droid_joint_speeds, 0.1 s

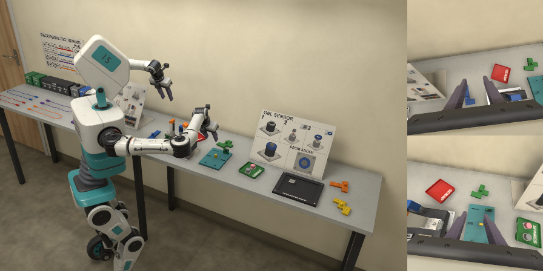R joints 96 41 -91 90 -95 62 18, 624 -144 139, 45 29 -84, 54 -84 0, 51. L joints 121 36 -95 100 -89 101 94, 508 205 270, 37 23 -90, 54 -84 0, 49. Torso joints 347. Base. Camera -265 -1614 1178, 42 75 -51, 87 -48 2

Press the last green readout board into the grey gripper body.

[-0.25, -0.42, 0.08, -1.04, 0.16, -0.19, -0.69, 0.60, 0.00, 0.00, 0.00, 0.01, 0.00, 0.00, 0.00, 0.62, 0.001, 0.000, 0.000, 0.00]
